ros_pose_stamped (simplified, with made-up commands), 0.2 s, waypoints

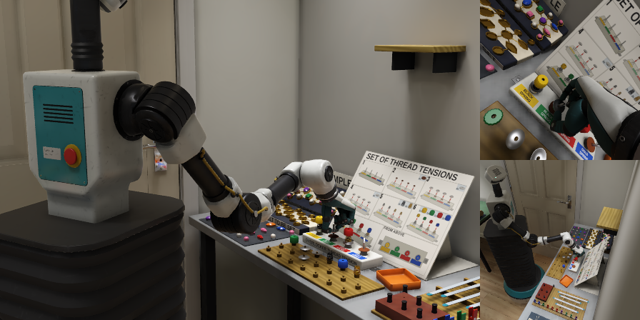R 623 -319 54, 1 0 -100, 97 -26 0, 14, tips 17 25 107, 17 65 108, 7 43 70, -10 41 62, -21 39 56. Base. Camera -954 -917 617, 85 49 -20, 50 -87 -1
pose: {position: {x: 0.6230, y: -0.3186, z: 0.0536}, orientation: {x: 0.794, y: 0.608, z: 0.003, w: 0.000}}
gripper: {position: 0.0143}
thumb: {thumb_x: 0.0174, thumb_y: 0.0250, thumb_z: 0.1067}
index: {index_x: 0.0174, index_y: 0.0654, index_z: 0.1080}
middle: {middle_x: 0.0067, middle_y: 0.0432, middle_z: 0.0701}
ring: {ring_x: -0.0101, ring_y: 0.0407, ring_z: 0.0622}
little: {little_x: -0.0214, little_y: 0.0393, little_z: 0.0564}
base: {forward: 0.0000, left: 0.0000, turn_left: 0.000}

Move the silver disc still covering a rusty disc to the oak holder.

pose: {position: {x: 0.6225, y: -0.3184, z: 0.0699}, orientation: {x: 0.794, y: 0.609, z: 0.003, w: 0.000}}
gripper: {position: 0.0122}
thumb: {thumb_x: 0.0173, thumb_y: 0.0260, thumb_z: 0.1054}
index: {index_x: 0.0184, index_y: 0.0629, index_z: 0.1068}
middle: {middle_x: 0.0066, middle_y: 0.0432, middle_z: 0.0703}
ring: {ring_x: -0.0102, ring_y: 0.0408, ring_z: 0.0619}
little: {little_x: -0.0210, little_y: 0.0392, little_z: 0.0569}
base: {forward: 0.0001, left: 0.0000, turn_left: 0.000}
